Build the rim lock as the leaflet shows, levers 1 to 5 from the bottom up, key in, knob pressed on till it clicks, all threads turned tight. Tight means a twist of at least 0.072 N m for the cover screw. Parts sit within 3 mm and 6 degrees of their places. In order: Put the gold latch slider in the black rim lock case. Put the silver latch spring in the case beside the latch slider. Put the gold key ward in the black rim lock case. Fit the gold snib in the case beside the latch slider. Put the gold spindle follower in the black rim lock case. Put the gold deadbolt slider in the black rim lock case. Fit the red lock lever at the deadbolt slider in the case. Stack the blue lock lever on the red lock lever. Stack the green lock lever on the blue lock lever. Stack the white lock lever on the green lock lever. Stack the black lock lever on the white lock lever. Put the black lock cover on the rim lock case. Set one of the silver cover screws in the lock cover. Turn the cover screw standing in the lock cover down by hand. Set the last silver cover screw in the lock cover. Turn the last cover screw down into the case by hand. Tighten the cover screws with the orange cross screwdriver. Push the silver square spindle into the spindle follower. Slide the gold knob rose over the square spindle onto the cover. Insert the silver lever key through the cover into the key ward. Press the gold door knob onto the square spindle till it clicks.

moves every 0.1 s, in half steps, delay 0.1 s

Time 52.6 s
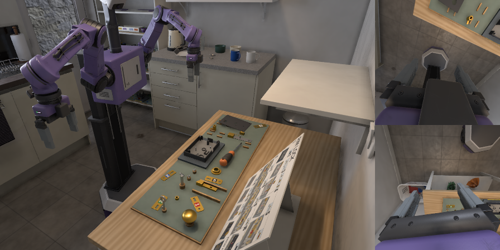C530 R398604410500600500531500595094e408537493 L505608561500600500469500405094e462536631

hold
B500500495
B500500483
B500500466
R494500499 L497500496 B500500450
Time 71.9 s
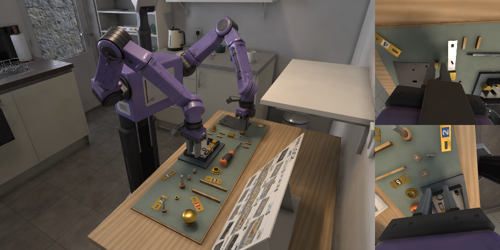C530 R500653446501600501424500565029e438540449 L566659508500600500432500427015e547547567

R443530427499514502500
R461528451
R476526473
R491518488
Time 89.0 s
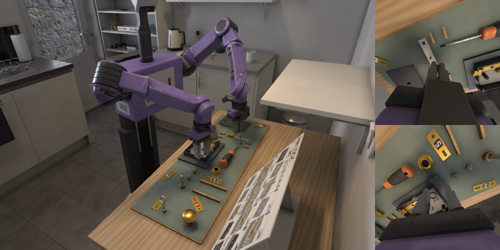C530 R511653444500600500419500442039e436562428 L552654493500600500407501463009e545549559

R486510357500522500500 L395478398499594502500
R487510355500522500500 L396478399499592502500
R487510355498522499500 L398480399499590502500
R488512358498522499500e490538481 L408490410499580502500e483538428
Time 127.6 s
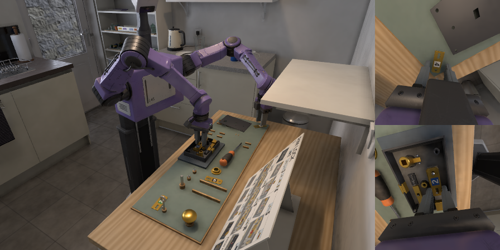C530 R512660481500600500414500550023e456548455 L593661529500600500476500597037e561576601

hold
hold
R500500500500500500510
R500500500500500500504
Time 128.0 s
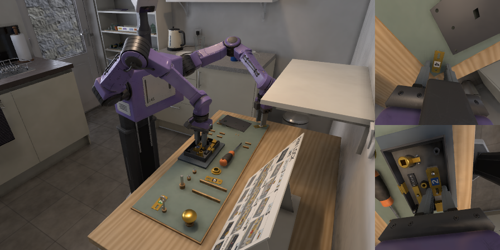C530 R512661481500600500414500551034e456548455 L593661529500600500476500597037e561576601

R500496500
R500480500
R497462496500504500513
R487446474500528500500
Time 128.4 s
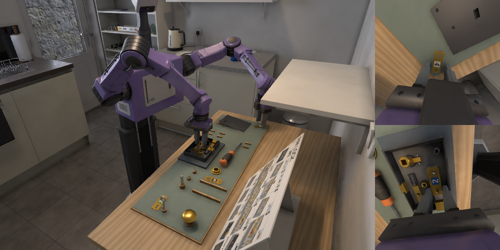C530 R512658481500600500414500551029e455547455 L593661529500600500476500597037e561576601

R475440450500556500500
R461450423500584500500
R453468407500600500500
R450486397500610500500
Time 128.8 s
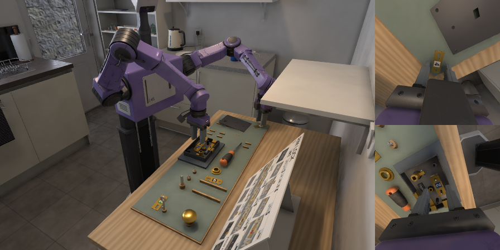C530 R507650471501600500439500579040e445540456 L593661529500600500476500597037e561576601

R449492394502616501500
R450494392500618500500e460476505
R448494393499618502500
R448496393499616502500
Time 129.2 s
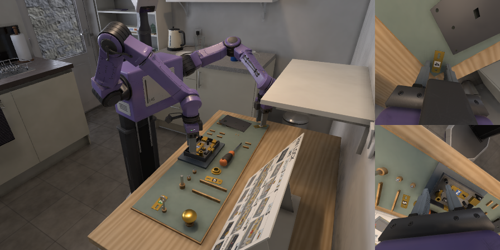C530 R499649454501600500498500600040e438536456 L593661529500600500476500597037e561576601

R448496393499616502500
R450496392500616500500
R449496391500618500500
R449496391500618500500
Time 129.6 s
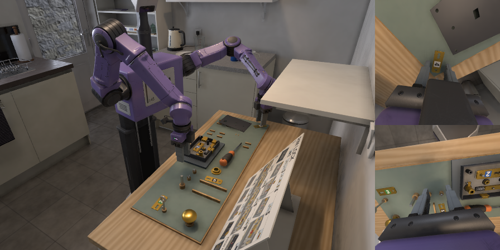C530 R491649437500600501559499581040e435534458 L593661529500600500476500597037e561576601

R448496393499618502500
R448496393499616502500
R448496393499616502500
R448496393499616502500
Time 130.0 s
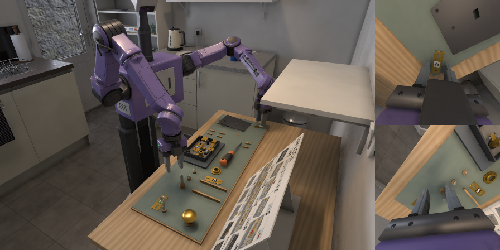C530 R483648420500600501596500529040e436534458 L593661529500600500476500597037e561576601

R449500394497616501500e514516483
R451516399497608501500e520526472
R457534409498598499500e525534464
R470554435500568500500
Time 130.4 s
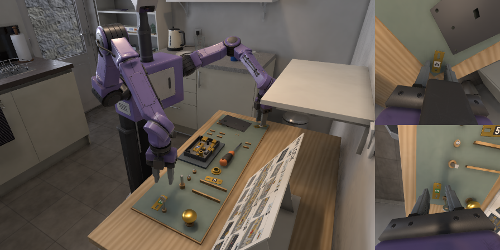C530 R475650404500600500595500469040e439538454 L593661529500600500476500597037e561576601

R482564462500540500500
R493560484
R497546496
R498528499
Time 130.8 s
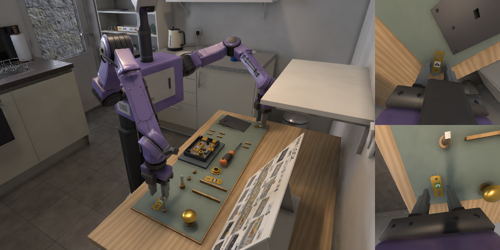C530 R473659399500600501588501453040e443543448 L593661529500600500476500597037e561576601

hold
hold
hold
hold
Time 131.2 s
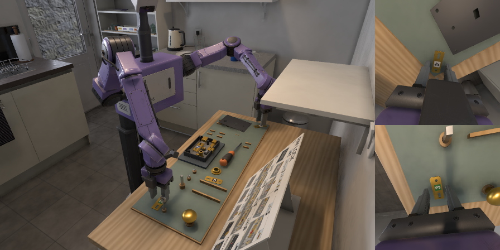C530 R473661399500600500588500453040e444544448 L593661529500600500476500597037e561576601

R501512503
R500522504498498499500
R501530503
R499528502
hold
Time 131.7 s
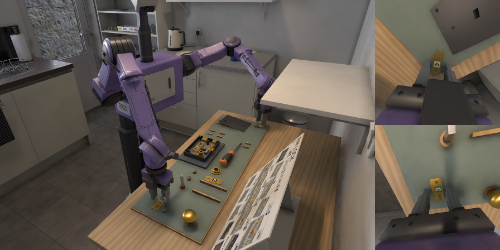C530 R473664400500600500589500454040e445546446 L593661529500600500476500597037e561576601

R500510500
hold
hold
R500500500500500500477
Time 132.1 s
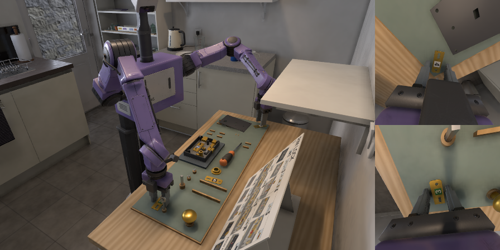C530 R473666400500600500589500454040e445546446 L593661529500600500476500597037e561576601

hold
hold
hold
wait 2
R500482500
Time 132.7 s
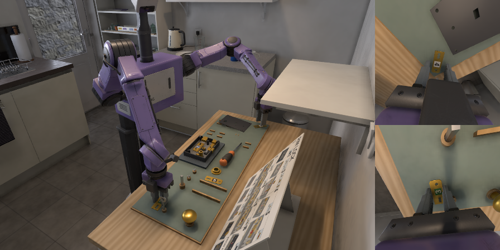C530 R473666400500600500589500454027e445546446 L593661529500600500476500597037e561576601

R500458500
R501420503
R502394508502492501500
R512388527502468501500
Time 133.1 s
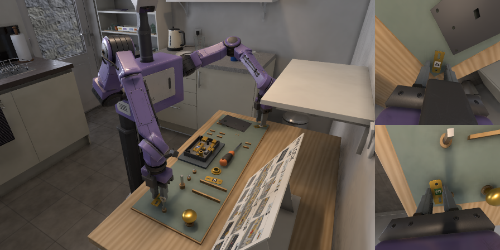C530 R473656400500600500589499455027e442541450 L593661529500600500476500597037e561576601

R522400551502440501500
R534434574500412500500
R542466590499394502500
R547492600499384502500
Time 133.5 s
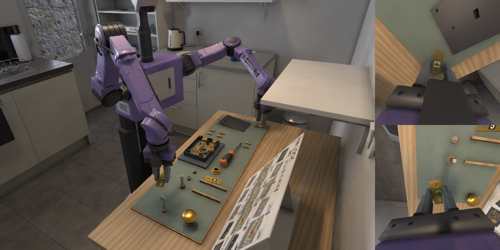C530 R477644410500600500600500493027e436534458 L593661529500600500476500597037e561576601

R548502603502380501500e477490503
R548506603502380501500e480494495
R548508603503380499500
R548508603500380500500
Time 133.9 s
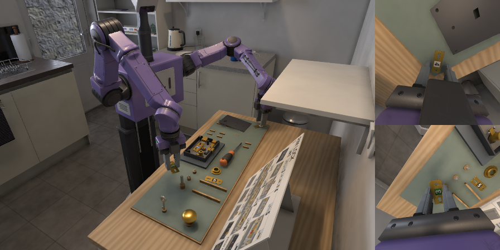C530 R485645426500600500583501555027e433533459 L593661529500600500476500597037e561576601

R548508603500380500500
R550508603500380500500
R550510603503380499500
R548508603503380499500
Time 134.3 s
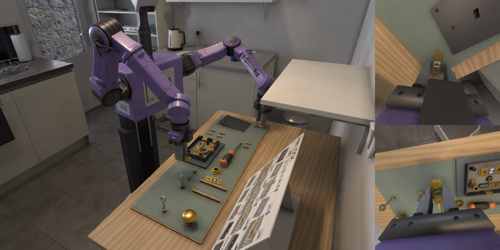C530 R493646442499600499531501595027e434534457 L593661529500600500476500597037e561576601

R548508603501380498500
R548508603501380498500e526524478
R548508603500380500500e534528476
R548510603500380500500
